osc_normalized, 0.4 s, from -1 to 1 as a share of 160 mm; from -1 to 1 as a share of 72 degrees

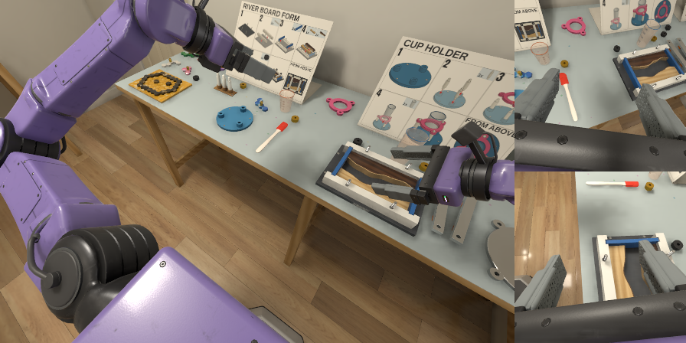R 510 -24 183, 18 78 -60, 97 -3 26, 89. L 502 313 321, 72 -40 -57, -48 -88 0, 94. Base. Head 34 52. Camera 111 43 547, 51 35 -78, 56 -83 0

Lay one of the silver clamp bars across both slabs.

[0.191, -0.276, -0.111, 0.016, 0.034, -0.207, 0.11, 0.000, 0.000, 0.000, 0.000, 0.000, 0.000, -1.00, 0.000, 0.000, 0.000, 0.000, 0.000]
